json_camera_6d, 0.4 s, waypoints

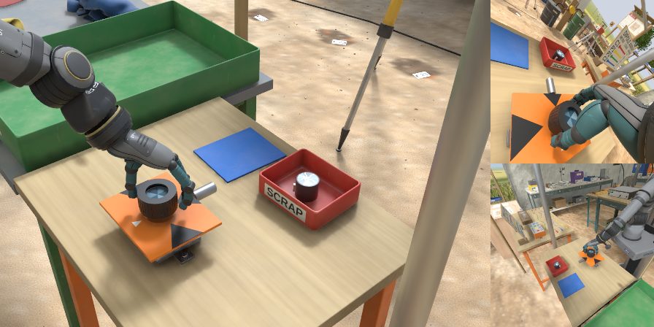R -125 45 818, -1 79 61, 98 12 -15, 65, tips 13 1 105, 17 78 106, 4 78 106. Base. Camera 616, 1 -79 -61
{"arm": {"position": [-0.125, 0.045, 0.818], "rotation": [0.189, -0.599, 0.778, 0.982, 0.120, -0.146], "gripper": 0.065, "thumb": [0.013, 0.001, 0.105], "index": [0.017, 0.078, 0.106], "middle": [0.004, 0.078, 0.106]}, "base": [0.000, 0.000, 0.000]}

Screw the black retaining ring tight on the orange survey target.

{"arm": {"position": [-0.129, 0.046, 0.820], "rotation": [-0.448, -0.552, 0.703, 0.894, -0.268, 0.359], "gripper": 0.065, "thumb": [0.012, 0.000, 0.105], "index": [0.017, 0.078, 0.106], "middle": [0.004, 0.078, 0.106]}, "base": [0.000, 0.000, 0.000]}
